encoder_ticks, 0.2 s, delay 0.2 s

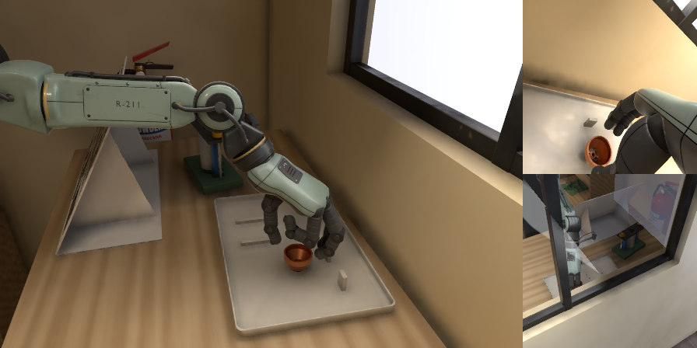R joints 8 33 52 -19 -53 33, 779 -132 864, 0 0 -100, 84 -55 0, 61, tips 19 17 148, 31 96 150, 8 96 149, -13 49 80. Torso joints 763. Camera 590 -630 1289, 21 85 -49, 97 -24 0
2137,2424,2644,1832,1451,2418,61,19,17,148,31,96,150,8,96,149,-13,49,80,763

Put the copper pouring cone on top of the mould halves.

2136,2434,2605,1824,1478,2432,60,19,16,148,31,96,150,8,96,149,-13,49,80,763
